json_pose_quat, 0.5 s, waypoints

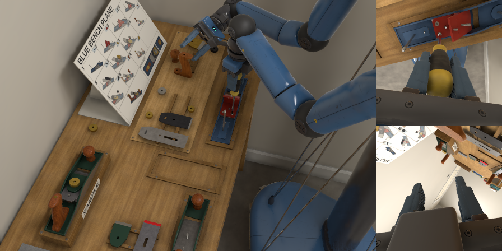R 517 -303 170, 64 73 -25, -66 35 -66, 50. L 366 -162 178, 0 0 -100, -61 -79 0, 30. Base. Camera 455 839 1269, 4 -60 -80, -100 -6 0
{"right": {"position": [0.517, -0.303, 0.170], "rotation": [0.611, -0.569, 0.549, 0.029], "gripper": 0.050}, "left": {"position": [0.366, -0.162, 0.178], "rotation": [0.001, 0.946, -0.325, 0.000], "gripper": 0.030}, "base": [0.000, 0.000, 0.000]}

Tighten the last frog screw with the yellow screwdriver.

{"right": {"position": [0.518, -0.303, 0.170], "rotation": [0.612, -0.569, 0.549, 0.030]}, "left": {"position": [0.365, -0.162, 0.183], "rotation": [0.000, 0.999, 0.043, -0.001], "gripper": 0.001}}
